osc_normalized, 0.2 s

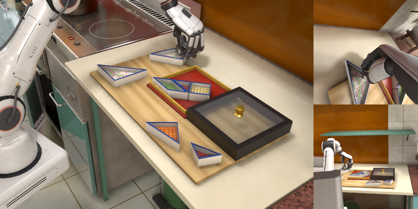R 774 -130 58, -2 7 -100, 33 -94 -7, 11, tips 21 50 176, 34 83 178, 9 83 177, -14 57 94, -30 55 85. Base. Camera -262 -807 709, 63 50 -59, 62 -78 1

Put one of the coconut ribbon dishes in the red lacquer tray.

[-0.001, 0.000, -0.031, 0.000, 0.000, 0.000, 0.83, 0.000, 0.000, 0.000, 0.000, 0.000, 0.000, 0.000, 0.000, 0.000, 0.000, 0.000, 0.000, 0.000, 0.000, 0.000, 0.000, 0.000, 0.000]
